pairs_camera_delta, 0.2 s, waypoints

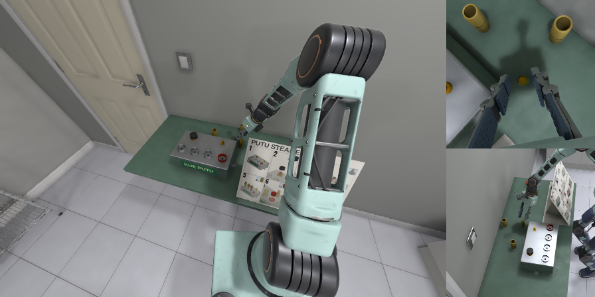R 109 -78 851, -26 35 90, 77 -49 41, 38. Camera 705, 0 -65 -76

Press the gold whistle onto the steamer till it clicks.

position x=+1 y=+3 z=+3 rotation rx=+0.0 ry=-1.9 rz=-2.3
